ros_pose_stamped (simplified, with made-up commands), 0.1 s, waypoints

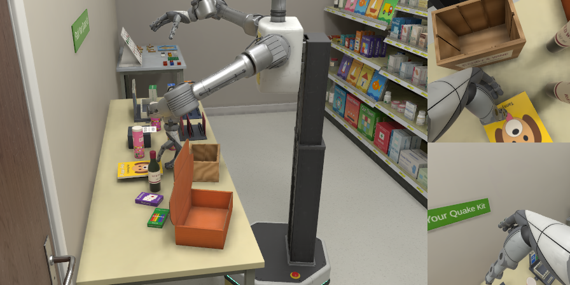R 577 -123 559, 58 50 -64, 78 -58 25, 104, tips 9 -10 133, 25 112 135, 7 113 135, -11 113 131. L 532 202 47, 57 37 -73, 72 20 66, 33, tips 15 -27 134, 25 -76 136, 6 -75 135, -11 -76 131. Base. Camera 152 1898 907, 8 -91 -41, -100 -9 -1
right_pose: {position: {x: 0.5768, y: -0.1228, z: 0.5588}, orientation: {x: -0.786, y: -0.453, z: -0.415, w: 0.078}}
right_gripper: {position: 0.1037}
right_thumb: {thumb_x: 0.0088, thumb_y: -0.0100, thumb_z: 0.1331}
right_index: {index_x: 0.0249, index_y: 0.1123, index_z: 0.1349}
right_middle: {middle_x: 0.0065, middle_y: 0.1127, middle_z: 0.1353}
right_ring: {ring_x: -0.0114, ring_y: 0.1131, ring_z: 0.1313}
left_pose: {position: {x: 0.5316, y: 0.2018, z: 0.0470}, orientation: {x: 0.534, y: 0.762, z: 0.340, w: 0.137}}
left_gripper: {position: 0.0328}
left_thumb: {thumb_x: 0.0146, thumb_y: -0.0265, thumb_z: 0.1339}
left_index: {index_x: 0.0247, index_y: -0.0757, index_z: 0.1356}
left_middle: {middle_x: 0.0063, middle_y: -0.0753, middle_z: 0.1353}
left_ring: {ring_x: -0.0112, ring_y: -0.0756, ring_z: 0.1313}
base: {forward: 0.0000, left: 0.0000, turn_left: 0.000}

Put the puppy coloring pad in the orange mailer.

right_pose: {position: {x: 0.5765, y: -0.1225, z: 0.5586}, orientation: {x: -0.785, y: -0.453, z: -0.415, w: 0.078}}
left_pose: {position: {x: 0.5437, y: 0.2057, z: 0.0345}, orientation: {x: 0.532, y: 0.757, z: 0.350, w: 0.143}}
left_gripper: {position: 0.0339}
left_thumb: {thumb_x: 0.0145, thumb_y: -0.0265, thumb_z: 0.1338}
left_index: {index_x: 0.0247, index_y: -0.0757, index_z: 0.1352}
left_middle: {middle_x: 0.0064, middle_y: -0.0759, middle_z: 0.1354}
left_ring: {ring_x: -0.0112, ring_y: -0.0762, ring_z: 0.1314}
base: {forward: -0.0002, left: 0.0002, turn_left: 0.000}
